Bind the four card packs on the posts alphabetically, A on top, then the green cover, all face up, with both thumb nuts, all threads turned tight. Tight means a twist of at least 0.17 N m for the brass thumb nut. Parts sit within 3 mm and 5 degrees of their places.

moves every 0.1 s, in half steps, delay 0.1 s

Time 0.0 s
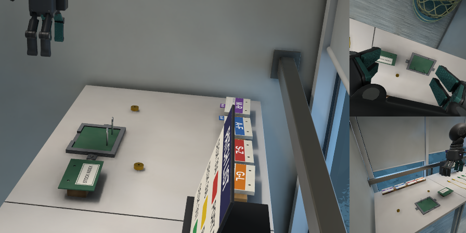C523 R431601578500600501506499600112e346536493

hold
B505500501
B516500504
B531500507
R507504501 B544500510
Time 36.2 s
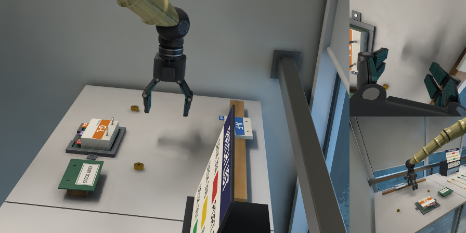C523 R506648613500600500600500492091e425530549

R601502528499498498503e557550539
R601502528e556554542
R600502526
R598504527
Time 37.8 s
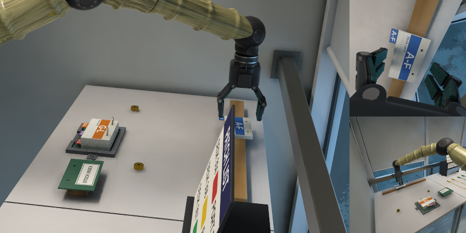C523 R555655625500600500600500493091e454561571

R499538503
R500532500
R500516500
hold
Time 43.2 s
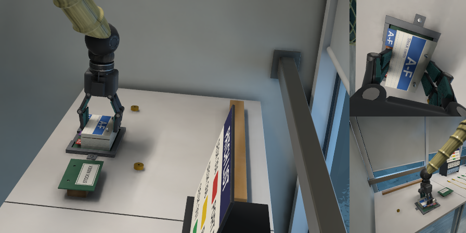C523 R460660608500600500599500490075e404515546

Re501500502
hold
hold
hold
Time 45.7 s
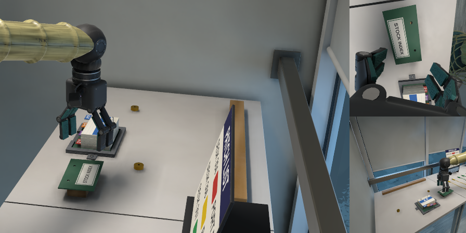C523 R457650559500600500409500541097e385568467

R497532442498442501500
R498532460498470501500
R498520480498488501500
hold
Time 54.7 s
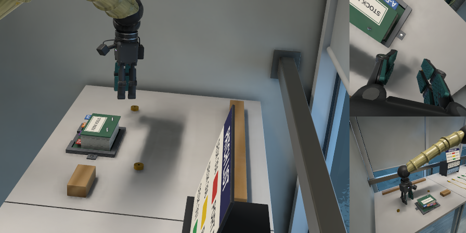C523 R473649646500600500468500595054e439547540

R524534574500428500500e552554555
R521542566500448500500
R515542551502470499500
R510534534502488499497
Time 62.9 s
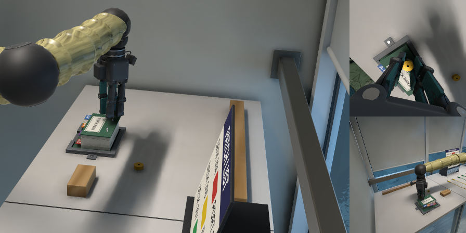C523 R466652615500600500558500418022e439589498

R501506502
R501506502
R500506500
R500508500
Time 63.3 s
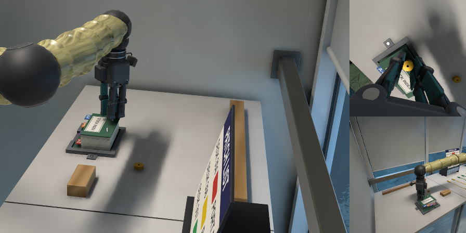C523 R467653615500600500558500418022e440590498

R500508500
R500508500
R500506500
R500500500
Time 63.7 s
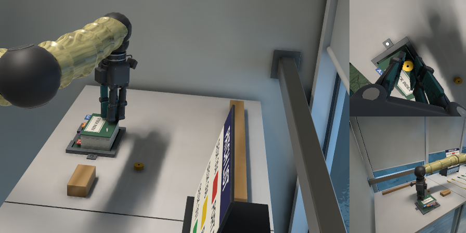C523 R467655615500600500558500418022e440590498

hold
hold
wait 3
R501500502499522498500
R501502502499550498500
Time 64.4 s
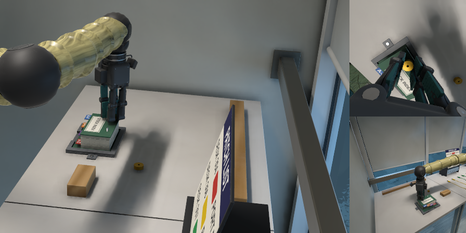C523 R467655615500600500556500417022e440590498

R501502502499576498500e498484505
R501502502499594498500
R501502502499602498500e494474506
R500502500499606498500e494478506
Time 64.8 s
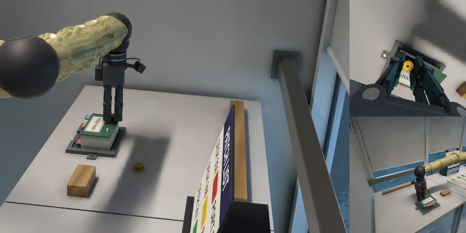C523 R467655615500600500499500400022e439586499

R500502500499606498500
R500502500499606498500e492472507
R500502500498606497500e493472508
R500500500499606498500e493472508
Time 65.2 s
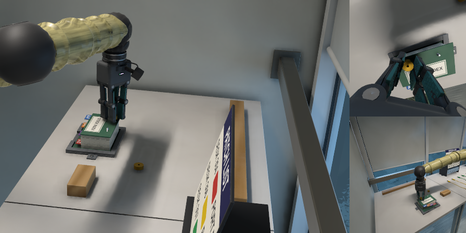C523 R467655615500600500427500432022e437580500

R500500500501604497500
R500500500501606497500e491472508
R500500500499606498500
R500500500499604498500e491468512
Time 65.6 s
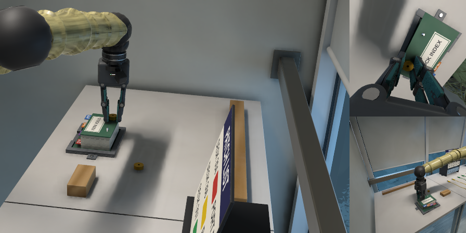C523 R467655615500600500400500505021e436574502

R498500501501604497500
R500500500501606497500e488468511
R500500500499606498500
R501500502499606498500e488464516
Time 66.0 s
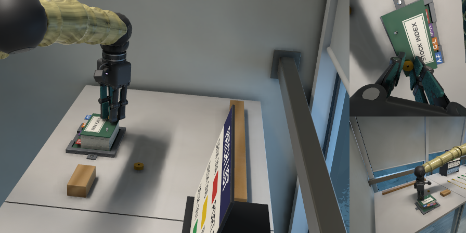C523 R467655615500600500433500574021e433567504

R499500503498606497500e488464516
R500500500500606496500
R500500500501606497500e484458521
R500500500499606498500e485460522
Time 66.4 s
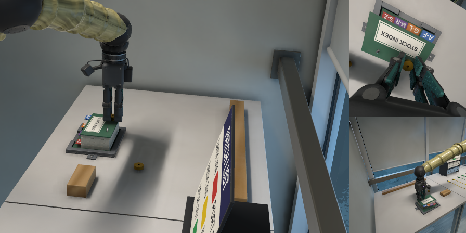C523 R467655615500600500507500600021e430559508

R500500500499604498500
R500500500499606498500e482454529
R500500500499610498500e481454531
R500500500501610497500e477448536
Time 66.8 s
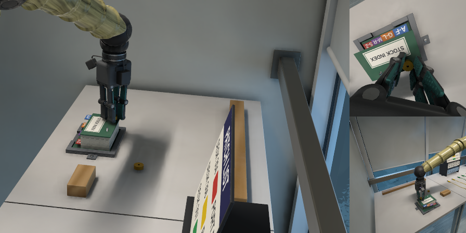C523 R467655616500600500577500564021e426549513

R500500500500606496500e476448539
R500500500499588498500
R500500500500562500510e478456538
R500498500499534498500
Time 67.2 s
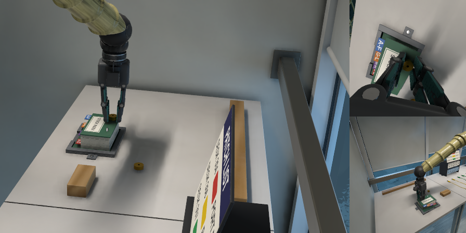C523 R467655615500600500600500498021e422539521

R500498500499512498500
hold
R500502500500494500500
R499500503500476500500
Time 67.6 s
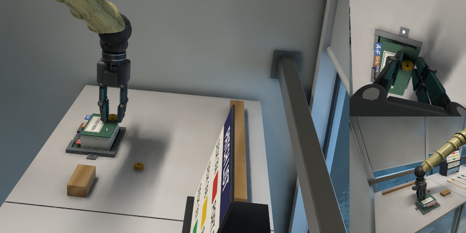C523 R467655615500600499599500488032e420535525

R499500503500452500500e512524477
R500500500501422502500
R500500500499400503500e525552458
R500500500498392501500e527556459
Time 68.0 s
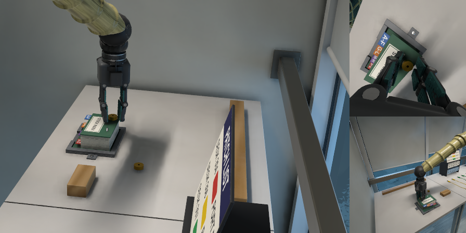C523 R467655615500600500594500533032e422539520

R500500500498390501500e525554463
R500500500499392503500
R500500500499394503500e521548472
R499500503501394502500
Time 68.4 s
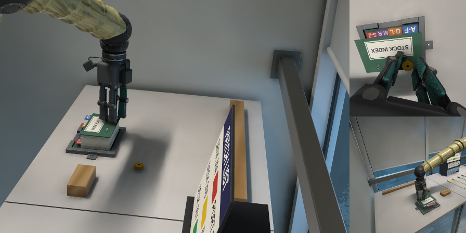C523 R467655615500600499540501592032e427551512

R500502500501396502500e517544477
R500500500498396501500e516542479
R499500503498394501500
R499500503501394502500e513538483
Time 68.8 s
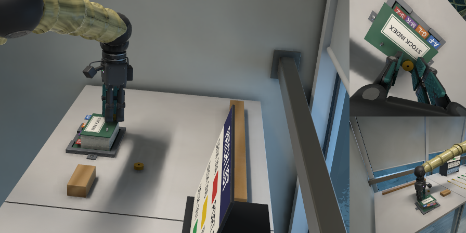C523 R467655615500600499462501593032e431560507

R500500500501396502500e514544480
R500500500498396501500
R500500500498396501500e512532489
R499498503498394501500
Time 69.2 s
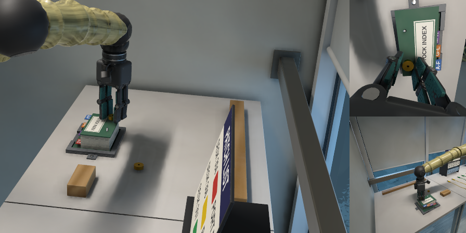C523 R467655616500600499408500538032e434568504

R500500500501394502500e510536490
R498500501501396502500
R498502501499396503500e511534491
R500500500498394501500
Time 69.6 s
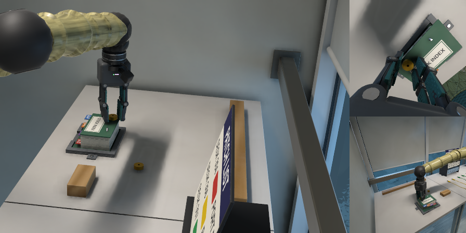C523 R467655616500600500408500460032e436575502

R501500502500394500500e509530492
R498498501501394502500
R500500500499394503500e509530495
R501500502498396501500
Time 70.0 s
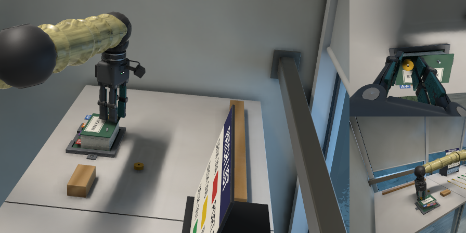C523 R467654615500600500465500406032e438581500

R500502500498396501500e509530495
R498498501501398502500
R498500501501416502500e505522497
R500500500500440500485
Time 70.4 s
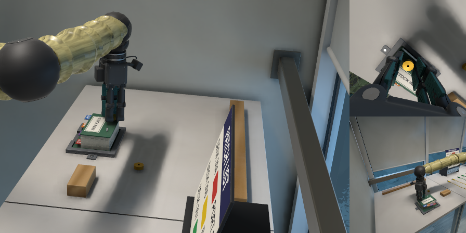C523 R467654615500600500539500408032e439587499

R500500500500466500500
hold
hold
hold
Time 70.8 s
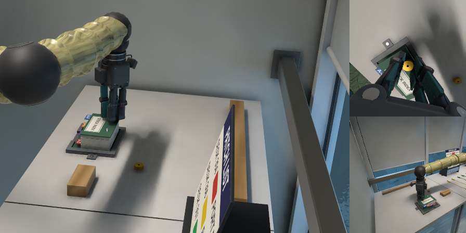C523 R467655615500600500558500418021e440589499

hold
R501500502500524500500
R499498503500550500500e499492503
R499498503499576498500
R500500500499594498500e496478505
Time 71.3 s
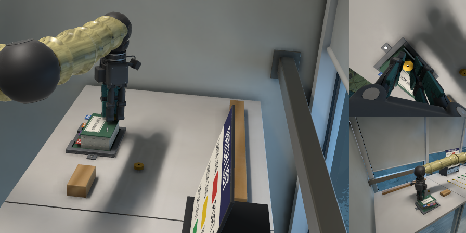C523 R467655616500600500535500406021e440588499

R500498500499602498500
R500498500499604498500e493474504
R498498501499606498500
R498498501499606498500e492474507
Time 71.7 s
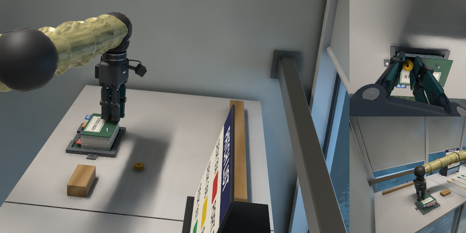C523 R467655616500600500460500408021e438583500

R498498501499606498500
R500498500499606498500e492472507
R500498500501606497500
R500498500501604497500e491470508
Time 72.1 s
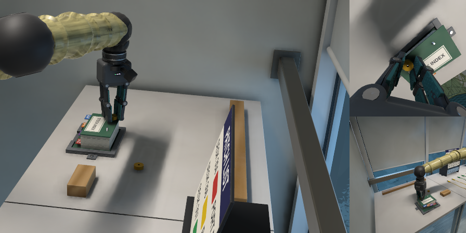C523 R467655616500600500406500465021e436577501

R500498500499606498500
R500500500499606498500e490468510
R500498500499606498500
R500498500501606497500e487466514
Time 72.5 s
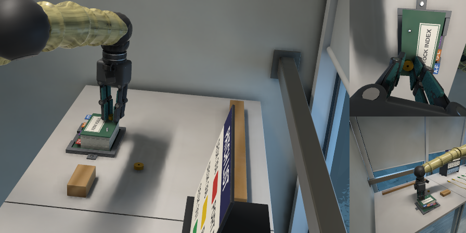C523 R467655616499600500410500543021e434570503

R500498500501606497500e486466512
R500498500499606498500e487464514
R500498500499604498500
R500498500498606497500e484456521
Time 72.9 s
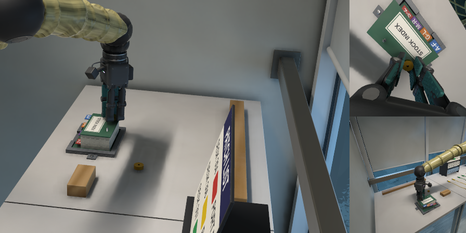C523 R467655616499600500467500595021e432562506

R500498500498606497500
R500498500499604498500e482456524
R500498500499606498500e483456526
R500498500499608498500e480452530
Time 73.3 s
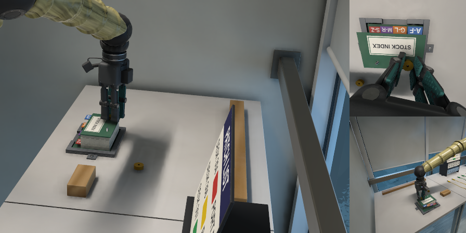C523 R467655616500600500545500589021e428553511

R500498500499608498500e479448535
R500498500499610498500e474446540
R500498500499606498500e474446543
R500498500498588497500e478454538
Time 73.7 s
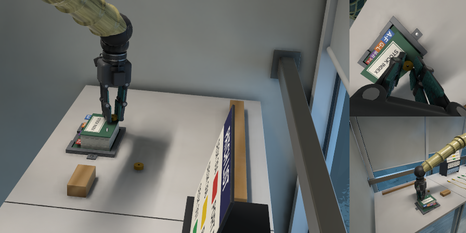C523 R467655615499600500596501527021e423542518

R498496501499562498510e477454541
R500496500499534498500
hold
hold
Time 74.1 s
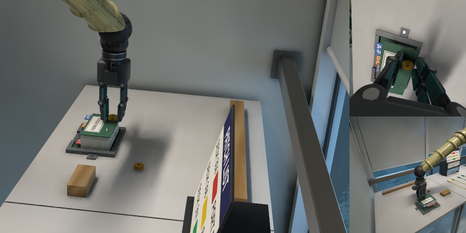C523 R467654616500600499599500488031e419533526

R500502500500496500500
R499500503500476500500
R499500503500452500500e512524477
R500502500501424502500e520542463
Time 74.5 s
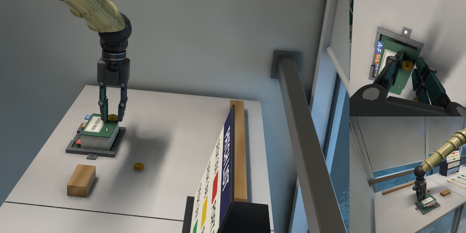C523 R467654616500600499600500501031e419534525

R500500500499400503500e527554455
R500500500498390501500
R500500500501390502500e524554461
R498500501501390502500e524556461
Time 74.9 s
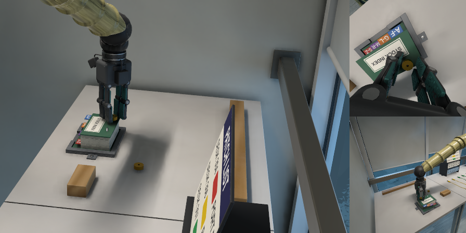C523 R467655616500600499573500568031e424544517

R500502500499390503500e523552468
R501500502498392501500e520548475
R499500503500394500500
R498500501501394502500e516542479
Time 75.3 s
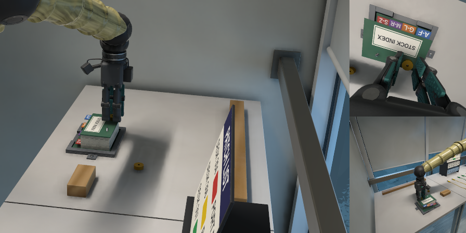C523 R467655616500600499500501600031e429555510

R500500500499394503500e519544480
R503502501498394501500
R498502501498394501500e514536485
R498500501501396502500
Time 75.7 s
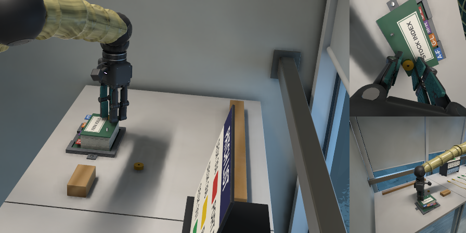C523 R467655616500600499428501569031e432563506

R500500500501394502500e512538489
R500500500498394501500e512536489
R498500501498396501500
R499500503499396503500e511532491
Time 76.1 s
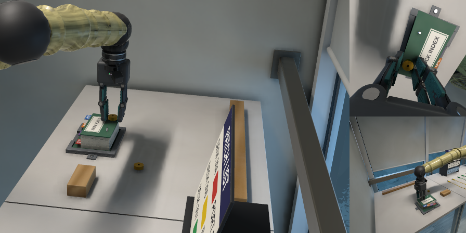C523 R467655615500600499400500497031e435572503

R499500503501394502500
R500502500501394502500e508532491
R500500500498396501500e510532490
R500500500498394501500
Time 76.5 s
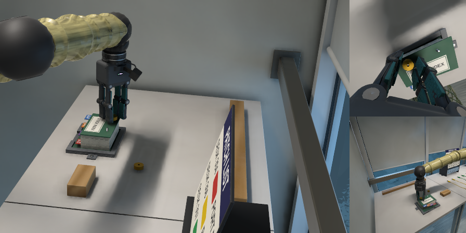C523 R467655616500600500432500427031e437578501

R500500500499394503500e508526493
R499498503501396502500
R500502500501394502500e508532493
R500500500500400500500
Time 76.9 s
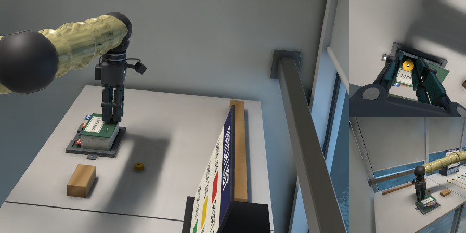C523 R467655616500600500505500400031e439584500

R500500500498418501500e506520499
R499498503498442501486
R499502503500470500500
R500500500
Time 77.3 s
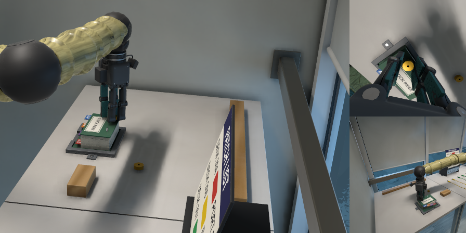C523 R467655616500600499557499418022e440588499

hold
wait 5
R499500498
hold
hold
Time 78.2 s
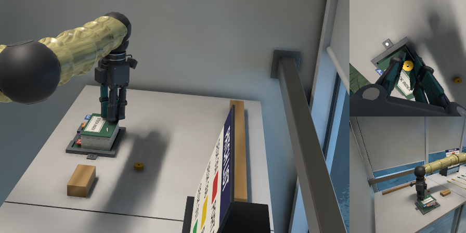C523 R467655615500600500557499418021e440588499

R498500501500502500500
R498500501500522500500
R498500501500548500500e499492503
R498500501500574500500
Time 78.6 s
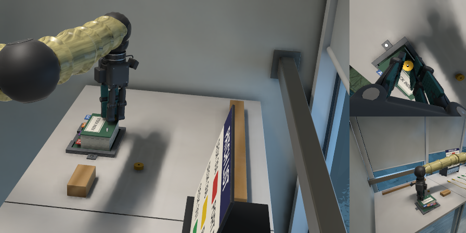C523 R467655615500600499547499412021e439588499

R500500500500594500500e495480503
R500500500502604499500
R500500500501606497500e493478504
R500500500499604498500
